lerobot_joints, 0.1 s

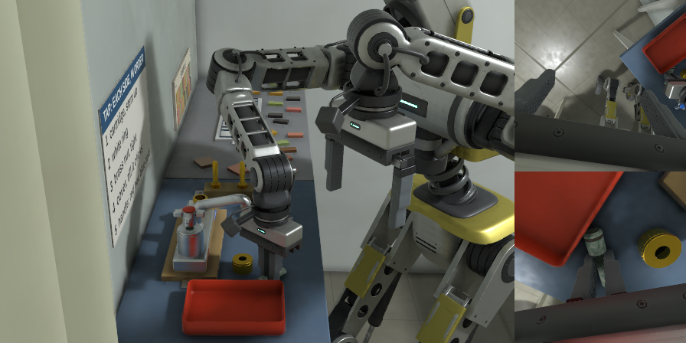R joints 97 9 -111 89 -82 70 -116, 425 9 14, 0 0 -100, 23 -97 0, 11. L joints 127 44 -104 74 113 -109 30, 477 292 317, 0 0 -100, 0 -100 0, 110. Torso joints 336. Base. Camera 1023 858 728, -50 -75 -43, -83 56 0
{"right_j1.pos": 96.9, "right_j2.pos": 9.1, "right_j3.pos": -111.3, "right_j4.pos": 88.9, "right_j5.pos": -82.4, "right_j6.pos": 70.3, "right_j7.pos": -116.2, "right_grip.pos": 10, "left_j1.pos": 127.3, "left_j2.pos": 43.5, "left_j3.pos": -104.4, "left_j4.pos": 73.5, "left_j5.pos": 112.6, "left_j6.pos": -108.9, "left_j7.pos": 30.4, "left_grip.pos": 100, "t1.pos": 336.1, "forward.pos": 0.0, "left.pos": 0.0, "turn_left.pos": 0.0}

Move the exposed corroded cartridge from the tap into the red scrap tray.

{"right_j1.pos": 97.7, "right_j2.pos": 9.4, "right_j3.pos": -110.8, "right_j4.pos": 89.8, "right_j5.pos": -82.0, "right_j6.pos": 70.8, "right_j7.pos": -115.8, "right_grip.pos": 0, "left_j1.pos": 127.4, "left_j2.pos": 43.6, "left_j3.pos": -104.4, "left_j4.pos": 73.6, "left_j5.pos": 112.6, "left_j6.pos": -108.9, "left_j7.pos": 30.4, "left_grip.pos": 100, "t1.pos": 336.1, "forward.pos": -0.2, "left.pos": 0.0, "turn_left.pos": 0.0}
